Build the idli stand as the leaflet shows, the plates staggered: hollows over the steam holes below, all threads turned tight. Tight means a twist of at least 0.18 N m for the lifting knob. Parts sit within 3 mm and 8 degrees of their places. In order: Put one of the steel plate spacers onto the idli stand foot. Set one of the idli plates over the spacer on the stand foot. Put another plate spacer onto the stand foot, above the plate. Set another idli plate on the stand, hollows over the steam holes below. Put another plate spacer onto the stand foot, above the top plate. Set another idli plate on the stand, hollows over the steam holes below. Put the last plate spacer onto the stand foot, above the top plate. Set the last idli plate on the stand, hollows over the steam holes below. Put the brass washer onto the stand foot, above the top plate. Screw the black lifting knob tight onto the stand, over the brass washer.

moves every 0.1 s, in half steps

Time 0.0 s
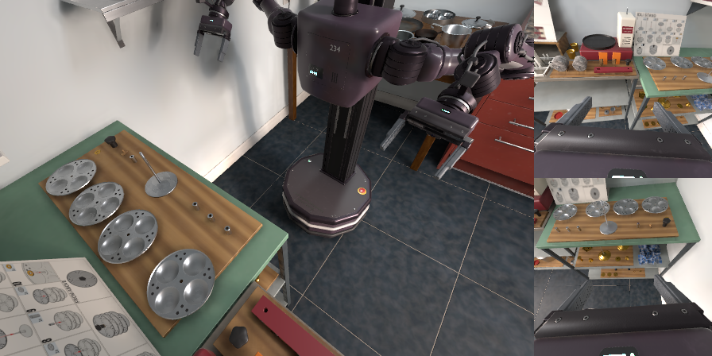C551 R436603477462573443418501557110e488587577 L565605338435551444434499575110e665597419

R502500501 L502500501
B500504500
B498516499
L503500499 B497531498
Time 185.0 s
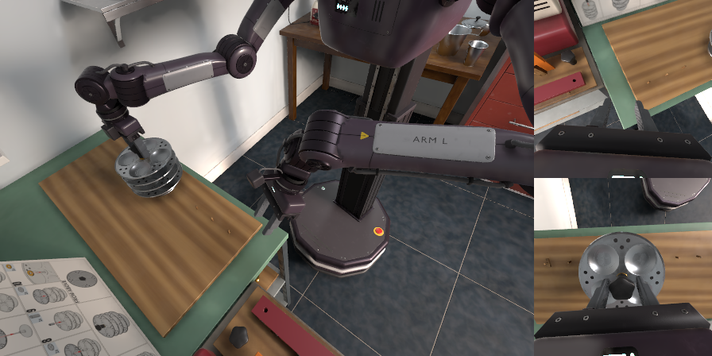C551 R394625381500600500586500449047e471580424 L485632320454586480461500592042e583559297

R501498501500392500500
R501498501500392500500
R503498503497394500500
R503498503499394499500
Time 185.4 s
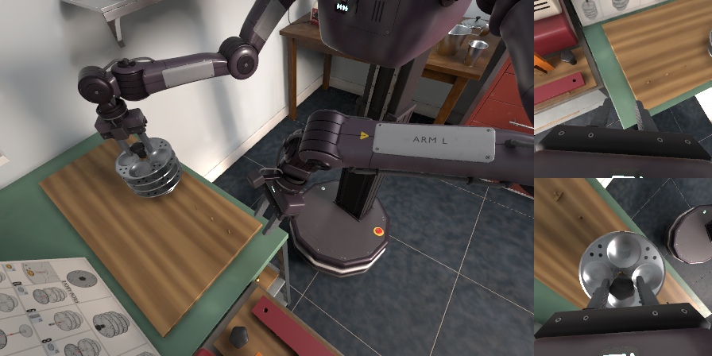C551 R394625381500600500595500530047e473582425 L485632320454586480461500592042e583559297

R503496500500394500500
R501496501499394501500
R503498503499392501500
R501498501500392500500
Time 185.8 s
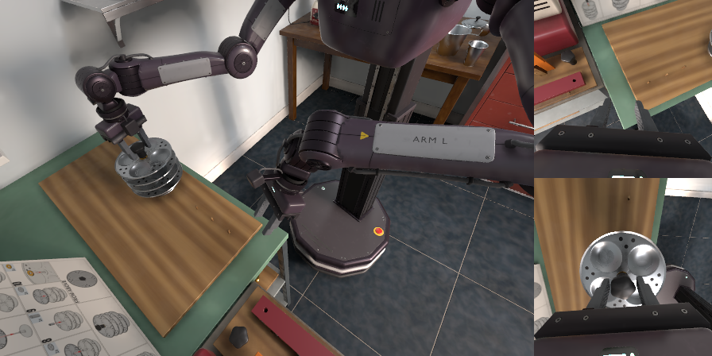C551 R394625381500600500541500591047e472581425 L485632320454586480461500592042e583559297

R503498500500394500500
R501496501500394500500e486484498
R503498503500394500500
R503498503500418500500
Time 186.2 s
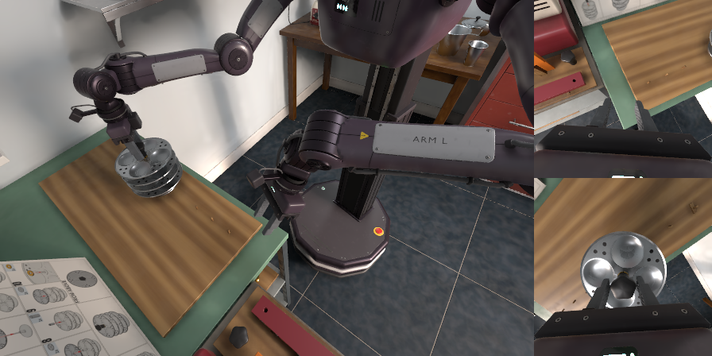C551 R394625381500600500463500593047e470578425 L484632320454586480461500592042e583559297

R504496501499462499500
hold
hold
R501498501500502500482
hold
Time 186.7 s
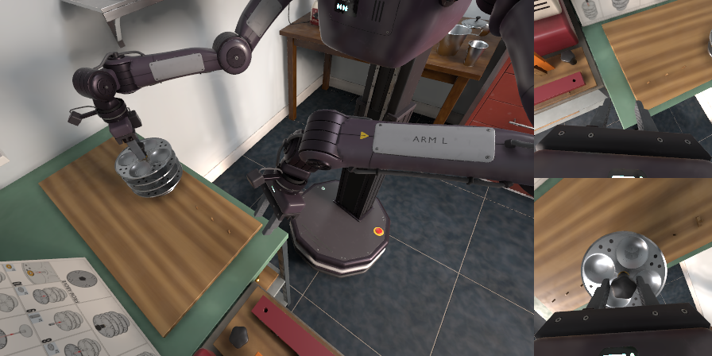C551 R394625381501600500455500589047e469577425 L485632320454586480461500592042e583559297

hold
hold
R504498501
hold
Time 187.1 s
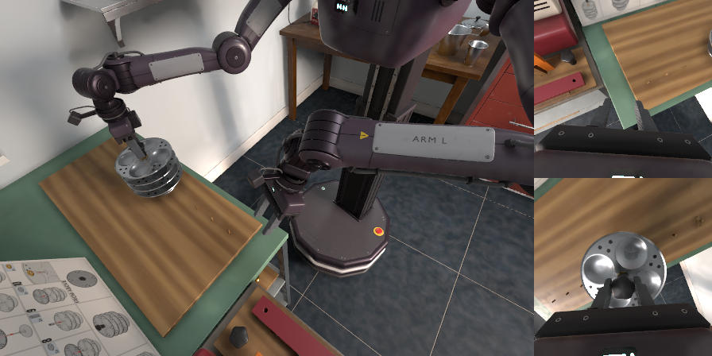C551 R394625381501600500455500589038e469577425 L484632320454586480461500592042e583559297

R504498501500524500500
R504500501500568500500
R504500501501600501500
R504502501501608501500
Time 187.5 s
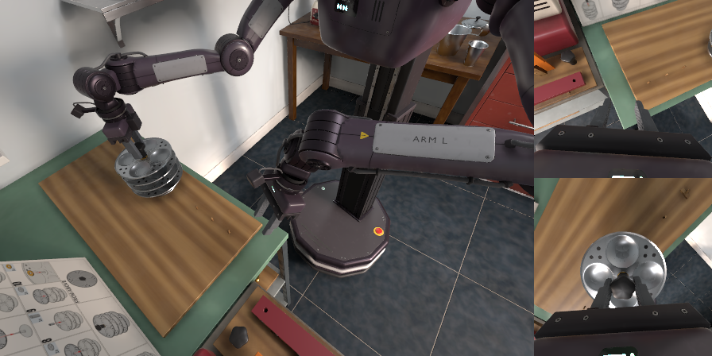C551 R394625381500600500499500600038e470579425 L485632320454586480461500592042e583559297

R504502501500608500500
R504502501500608500500
R504502501500608500500
R504502501500608500500
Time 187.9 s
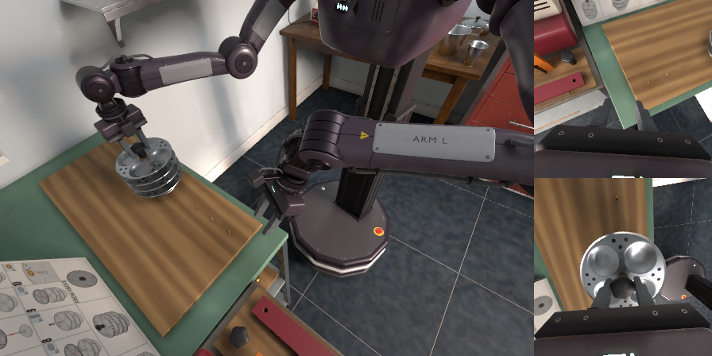C551 R394625381500600499573500568038e472581425 L485632320454586480461500592042e583559297

R504502501500608500500
R504502501500606500500
R504502501501606499500
R504502501500608500500
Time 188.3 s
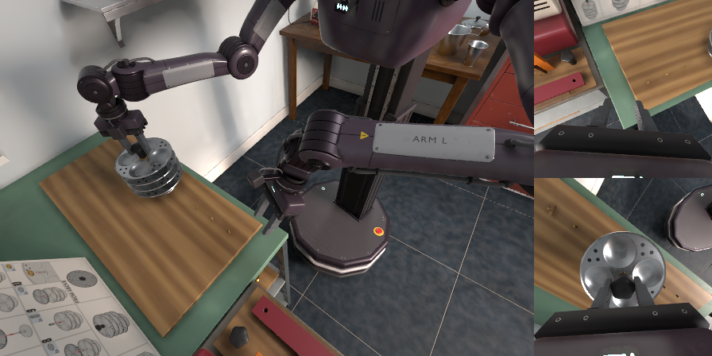C551 R394625381500600500600500492038e472581425 L485632320454586480461500592042e583559297

R504502501500608500500
R504502501500608497500
R504502501500582500510
R504502501500538500509
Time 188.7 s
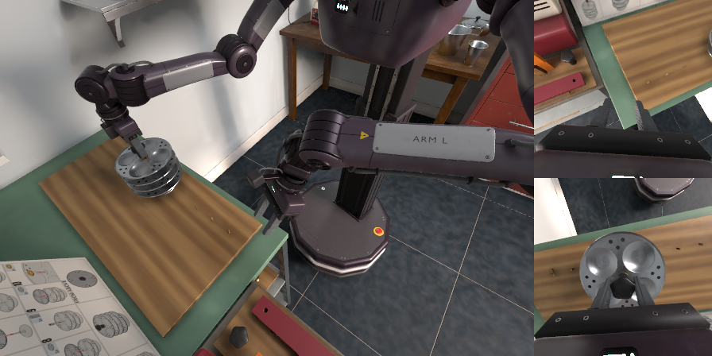C551 R394625381499600500571500429038e471580424 L485632320454586480461500592042e583559297

hold
hold
R504500501499500499500
hold
